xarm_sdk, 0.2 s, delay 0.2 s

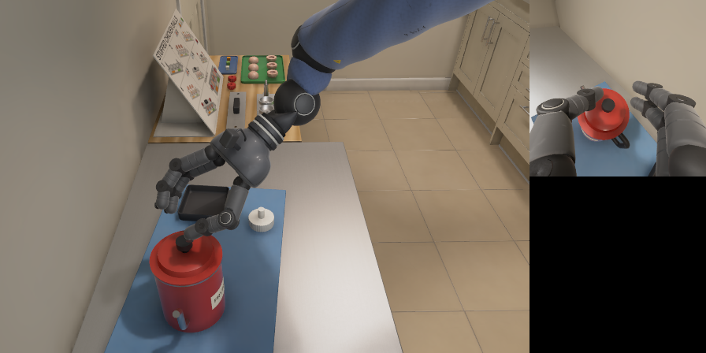R 857 -437 247, 82 20 -54, 38 -89 24, 47, tips 0 -36 176, 15 34 178, -15 34 178. Camera 891 100 730, -25 -75 -61, -95 31 0
arm.set_servo_cartesian([856.6, -436.7, 246.6, 155.9, -53.7, 42.8])
arm.set_gripper_position(262)
arm.move_thumb(0.0, -35.6, 176.3)
arm.move_index(15.2, 33.8, 178.3)
arm.move_middle(-15.2, 33.8, 178.3)

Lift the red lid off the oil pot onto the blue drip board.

arm.set_servo_cartesian([855.2, -427.0, 242.3, 156.1, -53.3, 44.9])
arm.set_gripper_position(259)
arm.move_thumb(0.0, -35.4, 176.2)
arm.move_index(15.2, 33.5, 177.6)
arm.move_middle(-15.2, 33.5, 177.6)
